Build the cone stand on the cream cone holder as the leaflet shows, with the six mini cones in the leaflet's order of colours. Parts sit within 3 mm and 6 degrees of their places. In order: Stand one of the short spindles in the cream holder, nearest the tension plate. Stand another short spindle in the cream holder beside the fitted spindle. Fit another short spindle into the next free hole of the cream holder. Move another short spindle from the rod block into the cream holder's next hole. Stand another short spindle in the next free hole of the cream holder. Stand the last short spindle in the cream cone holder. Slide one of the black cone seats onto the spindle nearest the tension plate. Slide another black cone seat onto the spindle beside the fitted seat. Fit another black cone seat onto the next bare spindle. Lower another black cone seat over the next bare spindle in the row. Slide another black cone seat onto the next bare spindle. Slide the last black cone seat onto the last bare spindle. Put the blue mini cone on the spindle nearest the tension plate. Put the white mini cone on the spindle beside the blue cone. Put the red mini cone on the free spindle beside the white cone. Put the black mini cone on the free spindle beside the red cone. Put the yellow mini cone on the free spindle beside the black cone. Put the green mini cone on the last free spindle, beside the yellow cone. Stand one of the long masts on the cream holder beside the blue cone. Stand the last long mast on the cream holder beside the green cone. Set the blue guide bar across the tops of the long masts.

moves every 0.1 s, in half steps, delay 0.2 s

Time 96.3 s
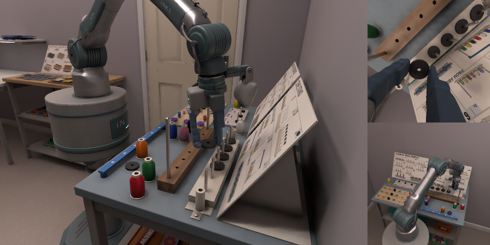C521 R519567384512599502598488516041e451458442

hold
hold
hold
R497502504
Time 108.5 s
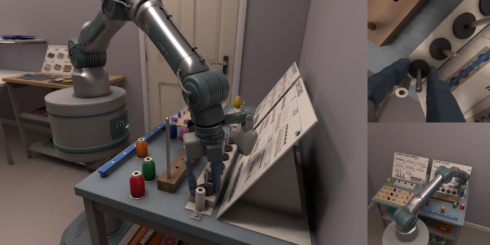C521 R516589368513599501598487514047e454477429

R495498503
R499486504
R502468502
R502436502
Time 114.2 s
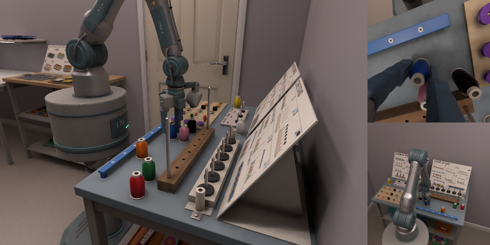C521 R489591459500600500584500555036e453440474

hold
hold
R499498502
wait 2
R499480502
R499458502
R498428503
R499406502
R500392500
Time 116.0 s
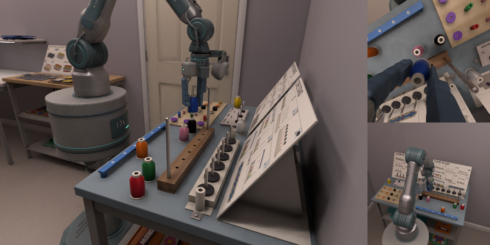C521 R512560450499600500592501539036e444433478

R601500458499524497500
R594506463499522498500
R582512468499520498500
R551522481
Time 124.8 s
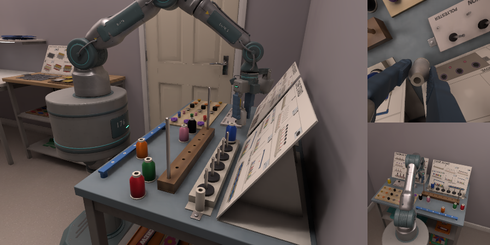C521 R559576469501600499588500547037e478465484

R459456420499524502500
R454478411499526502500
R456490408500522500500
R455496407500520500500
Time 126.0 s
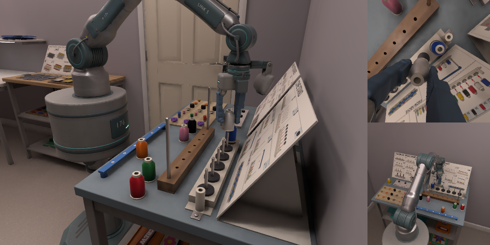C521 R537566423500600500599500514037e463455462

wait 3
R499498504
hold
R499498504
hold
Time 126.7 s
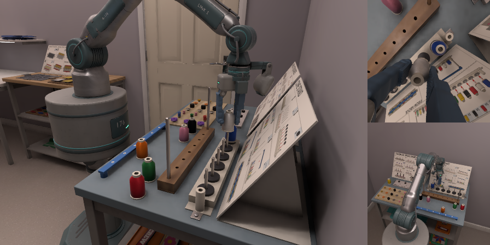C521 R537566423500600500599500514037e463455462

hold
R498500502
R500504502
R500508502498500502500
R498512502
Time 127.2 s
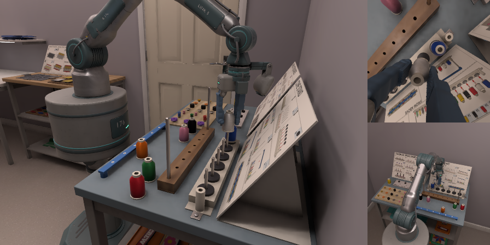C521 R537567423500600500599500514037e464455462

R498520502500500500500
R498528502
R500538500
R500546502
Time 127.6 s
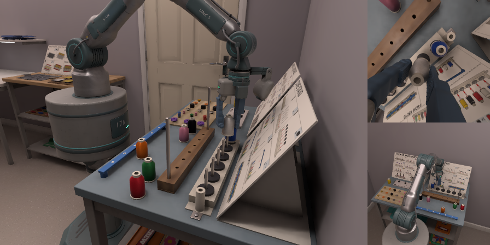C521 R538571423500600499599500514037e465457462

R498542502
R498528502
R498516502
R500508502
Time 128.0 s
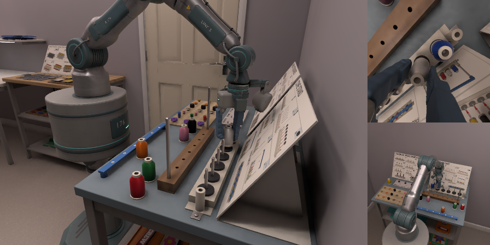C521 R538581423500600499599501514037e468461460

R500504502
hold
R498498502
hold
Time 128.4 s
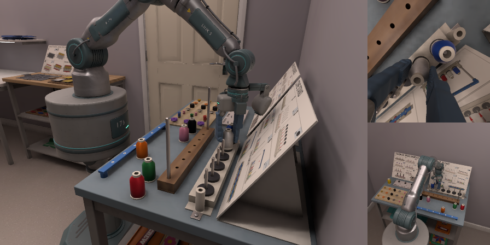C521 R538583423500600499599500514037e469463460

R498498502500500500510
R498498502500500500508
hold
hold
R498494502
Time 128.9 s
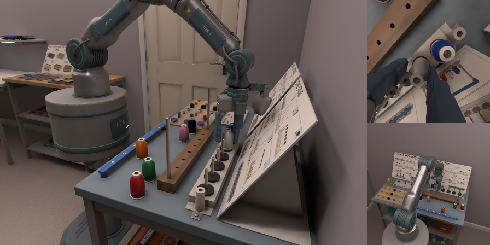C521 R538583423500600499599500514045e469463460

R500482502
R502464502
R502436502
R496412501500500500503
R478404497
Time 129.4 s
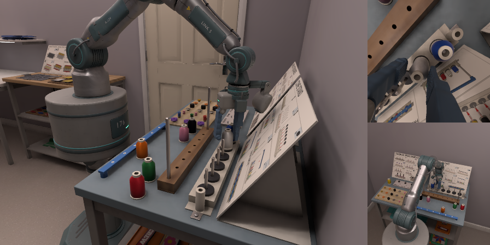C521 R538579423500600499599500514045e468461460

R457412490500504500500
R430440482500514500500
R406470476500522500500
R396490472500522500500
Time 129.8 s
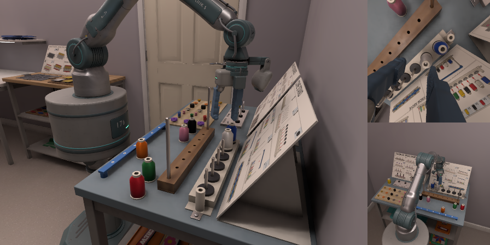C521 R534561422500600499599500513048e460451463

R395496473500520502500
R396498473500520502500
R395498473500520502500
R394498473500520502500
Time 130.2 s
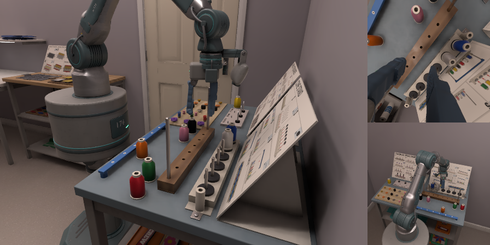C521 R513557416501600499600499498048e447440462

R396498468500522502500
R403498457500524500500
R414496443498524500500
R431498426499520502500
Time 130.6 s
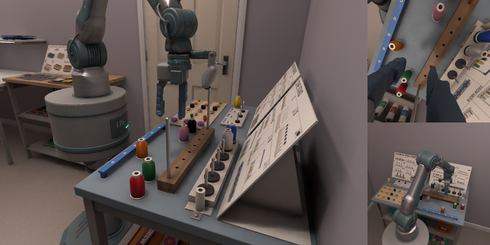C521 R490557410500600500598500482048e435434461

R448498413499516502500
R468498401501514502500
R483500398498516501500
R490516401498516501500
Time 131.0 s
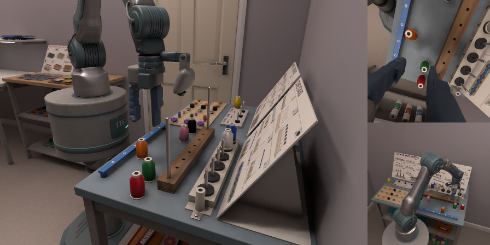C521 R475557394500600500594499467048e428435454

R493534412498514501500
R495562441498508501500
R497580470
R499570494
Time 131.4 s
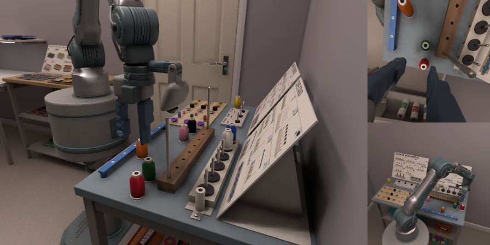C521 R472561372500600500590500456048e430444440

R501544502
R500518504
hold
R499498503
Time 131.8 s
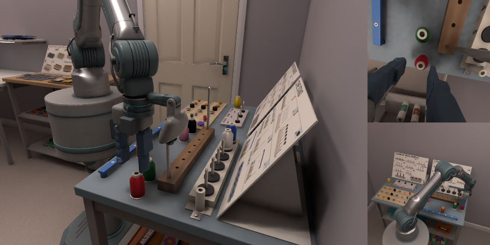C521 R471576368500600500589500455048e433453433

hold
R499500503
R498504501
R498512501
R498522501
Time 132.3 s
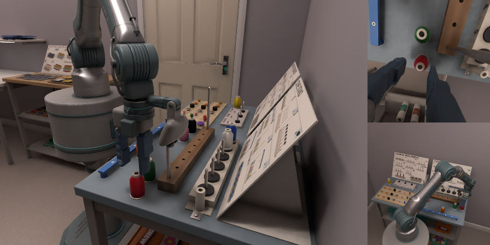C521 R472577368500600499589500455048e433453432

R497528504
R497536504
R499540503
R497532504
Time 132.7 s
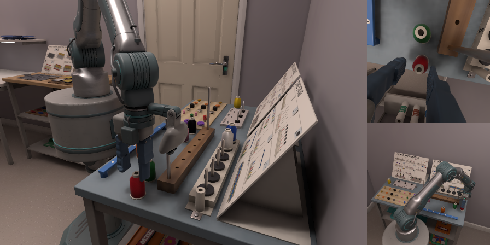C521 R471582368500600499589500455048e434455431

R496522504
R496512504
R496506502
R498502501
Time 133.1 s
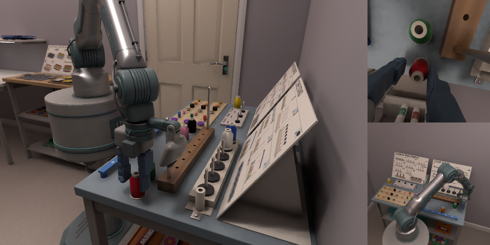C521 R471589368500600500590500455048e436459428

hold
hold
R499496503500502500477
hold
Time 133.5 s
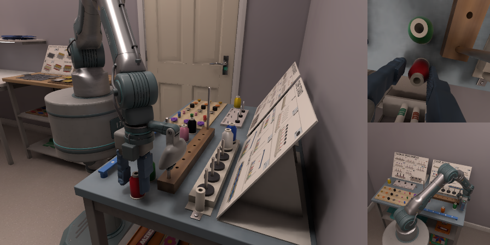C521 R471591368500600499590500455048e436460428

hold
hold
hold
hold
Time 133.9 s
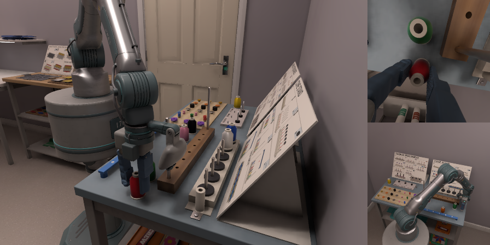C521 R471591368500600499589500455036e436460428

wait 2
R499482503
R499460503
R499430503
R497406504
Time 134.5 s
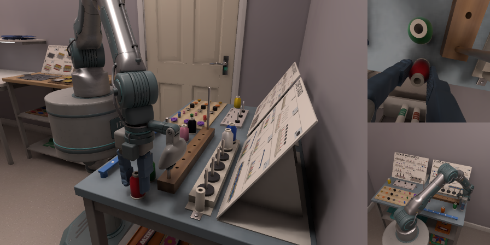C521 R471590368500600499589500455036e436460428

R498394505
R500394513500498500500
R502410539500494500500
R504432570500490500500
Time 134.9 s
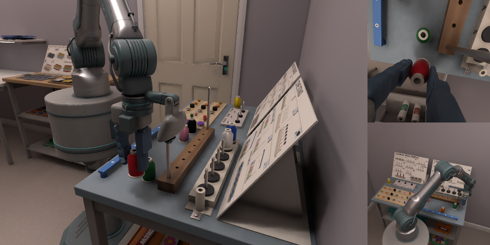C521 R471572368500600499589500455036e432450435

R508462594500486500500
R513484604503484501500
R528496601503482501500
R545498594502482499500
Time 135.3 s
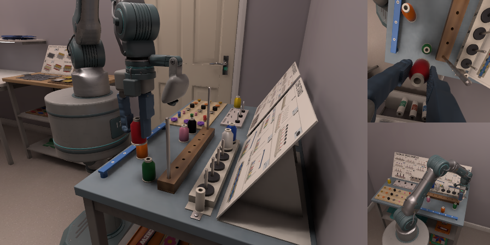C521 R472557382500600498592499461036e428438447

R568498578502478499500
R587498557502472499500
R598500536502472499500
R602498522500476500500
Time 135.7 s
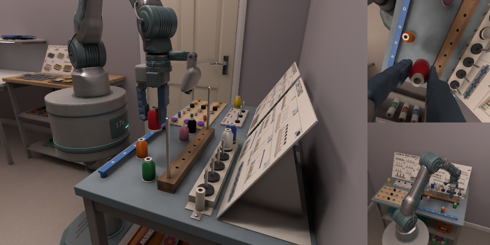C521 R482557401500600499597500475036e431434457

R605496515500478498500
R606498515500478498500
R605498513500476498500
R602502514500476498500
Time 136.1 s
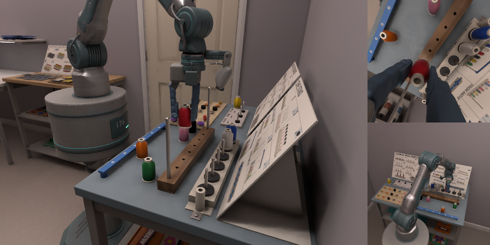C521 R504557407499600499600501494036e443440458

R588518512500480498500
R567536511500486498500
R538540506500492498500
R514534504
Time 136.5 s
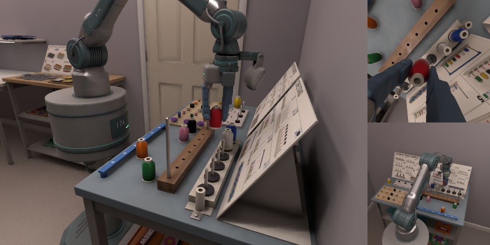C521 R526559409499600499599501511036e456451457

R500518502
hold
hold
hold
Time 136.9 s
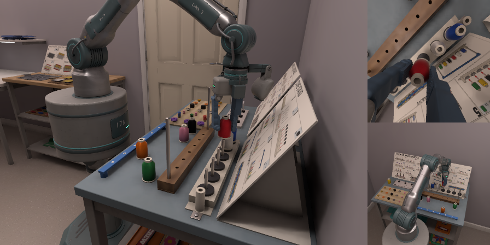C521 R532566410500600500599500514036e461457456

R498502502498500500500
R498506502
R498508502498500502500
R498512502
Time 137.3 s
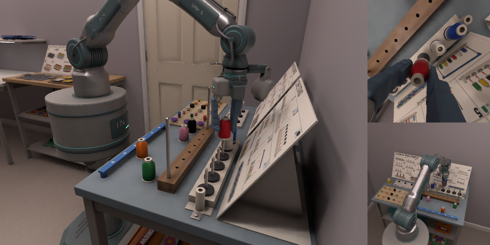C521 R532567409500600499599500514036e461457456

R499520504
R499528504
R498538502
R498546502
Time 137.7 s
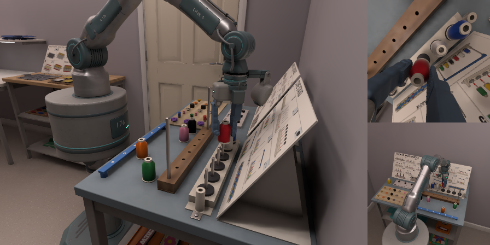C521 R532571410499600498599501514036e463458455

R498542502
R500528502
R500516502
R497508504
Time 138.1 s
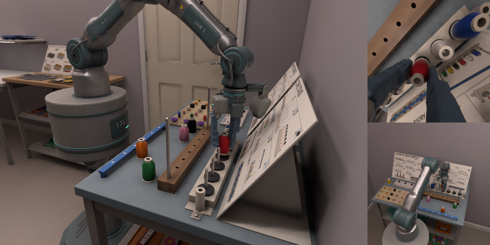C521 R532581409499600498599501514036e465463454

R498502502
hold
hold
R500498502500500500510
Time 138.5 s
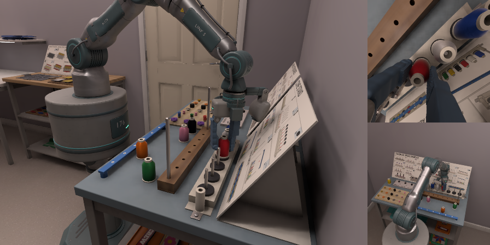C521 R532583409499600498599501514036e466464453

hold
hold
R497498504
R497490504
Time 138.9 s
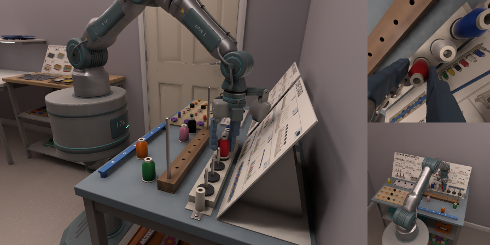C521 R532583409499600499599501514046e466465453

R502474502
R502450502
R499424504
R492408511500500500503
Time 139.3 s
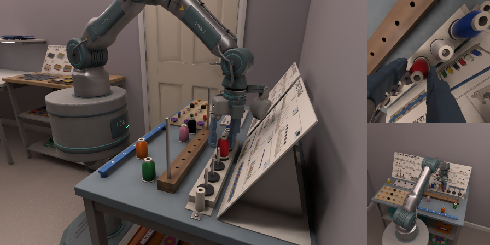C521 R532580409499600499599501514046e466464453

R480404525500498500500
R461422545500492500500
R444454566500484500500
R434480580500480500500
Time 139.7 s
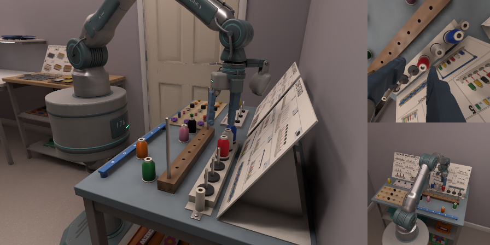C521 R530561413500600498599501516049e460454458

R430494583502480500500
R430498584502480500500
R432498584502480501500
R441498590502480501500
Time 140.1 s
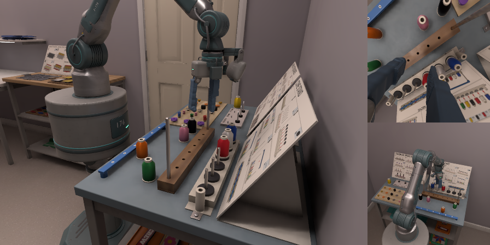C521 R515557430500600498595500530049e449439468

R453498598502480501500
R475498602502482501500
R498498605502484501500
R516508602502484501500
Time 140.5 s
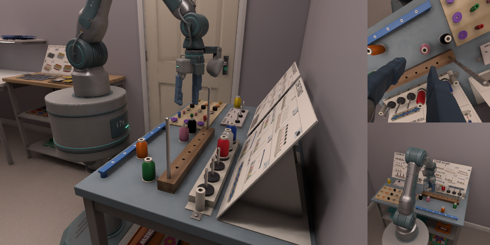C521 R504557450501600499590500544049e439430478

R525524596502484501500
R523550571502490501500
R513576539
R504580512
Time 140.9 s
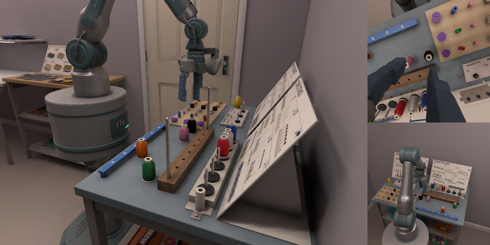C521 R508561471500600499584500554049e441429487

R499558502501500498500
R497530501
R497510501
hold
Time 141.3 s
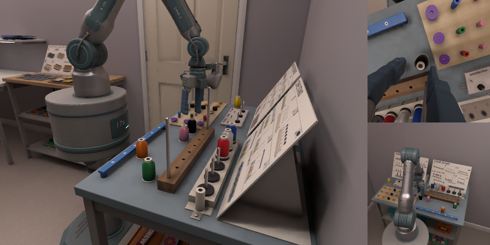C521 R509576474500600499584500555049e451436487

hold
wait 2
R499498497
hold
hold
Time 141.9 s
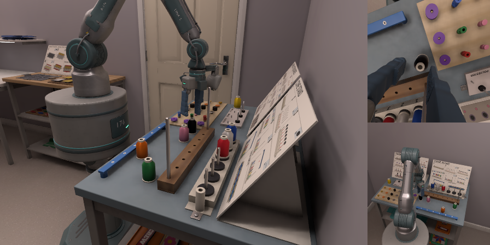C521 R509577474501600500584500555049e452437486

hold
R497506501
R497514501
R497522501
R497528501
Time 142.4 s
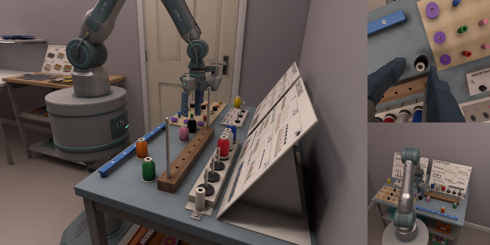C521 R509578473501600500584500555049e453437486

R497536501
R497540501
R497534498
R495522497
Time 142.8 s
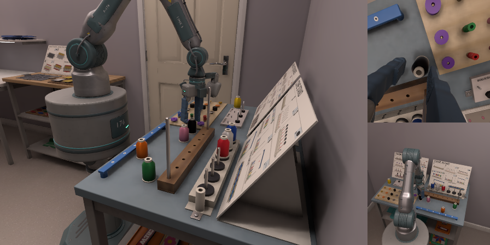C521 R509585473500600500584500555049e457441485

R496512499
R496508499
R498504499
R498500499
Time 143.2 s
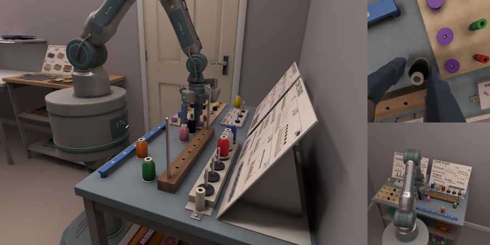C521 R509590473500600500584500555049e461444484

hold
R497498501500500500476
hold
hold
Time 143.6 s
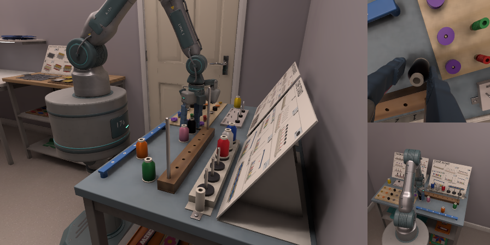C521 R509591473501600500584500555049e461444484

hold
hold
hold
R500480500
R500458500
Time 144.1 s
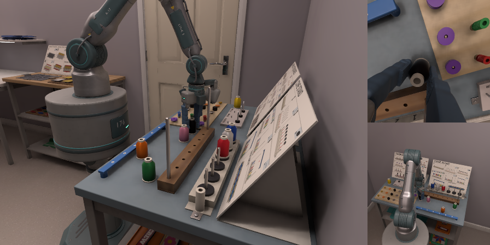C521 R508591473500600500584500555037e461444484

R497426501
R497404501
R497390498
R497392491
